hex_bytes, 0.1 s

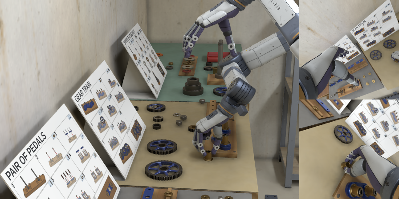R 176 697 1466, 0 100 0, -100 0 -6, 16, tips 15 29 125, 24 60 126, 6 61 125, -10 40 66, -21 39 60. L 151 310 1244, 0 100 0, 99 0 -14, 96, tips 15 12 123, 21 -106 124, 4 -106 125, -13 -107 122, -28 -104 102. Base. Camera 727, -1 33 94, 100 2 0

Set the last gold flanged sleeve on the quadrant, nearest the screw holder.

8008007CA800800800FFF80181D7FB800800800800800800800800800800800800800800800800800800000800800800800800800800800800800800800800800800800800800
